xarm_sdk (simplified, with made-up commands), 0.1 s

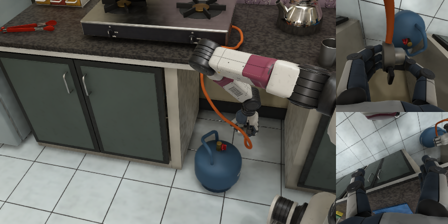R 456 69 932, 0 0 -100, 0 100 0, 126, tips 0 -75 145, 23 74 147, 0 74 147, -23 74 147. L 458 495 478, 19 13 -97, -45 89 3, 41, tips 0 30 144, 23 -29 147, 0 -29 147, -23 -29 146. Camera -555 130 1527, 59 46 -66, 58 -81 -6
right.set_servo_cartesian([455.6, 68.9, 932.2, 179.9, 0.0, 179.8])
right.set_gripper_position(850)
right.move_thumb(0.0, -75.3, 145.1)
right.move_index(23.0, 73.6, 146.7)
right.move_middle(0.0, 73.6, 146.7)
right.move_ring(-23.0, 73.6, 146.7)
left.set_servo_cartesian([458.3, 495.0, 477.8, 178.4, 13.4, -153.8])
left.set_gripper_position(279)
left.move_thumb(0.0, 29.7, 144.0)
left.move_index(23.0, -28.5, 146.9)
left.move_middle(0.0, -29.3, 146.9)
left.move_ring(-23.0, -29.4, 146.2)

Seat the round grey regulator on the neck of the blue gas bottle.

right.set_servo_cartesian([455.3, 68.9, 932.3, 179.8, 0.0, 179.8])
left.set_servo_cartesian([442.2, 482.6, 526.8, 179.7, 12.4, -148.5])
left.set_gripper_position(179)
left.move_thumb(0.0, 2.7, 134.1)
left.move_index(23.0, -12.7, 142.5)
left.move_middle(0.0, -12.8, 142.5)
left.move_ring(-23.0, -13.7, 142.5)
